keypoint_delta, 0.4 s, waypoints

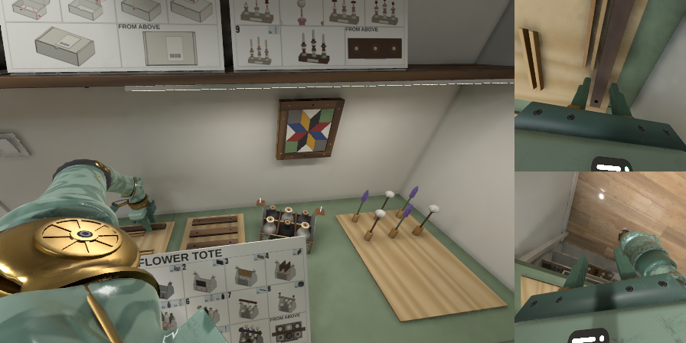R 517 423 -193, 2 100 -1, -73 1 -69, 48. L -459 626 519, 1 100 0, -13 0 99, 35. Base. Head 42 34. Camera 1464, 0 56 83, 100 0 0

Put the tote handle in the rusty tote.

R500500500503500504497500497 L499517501
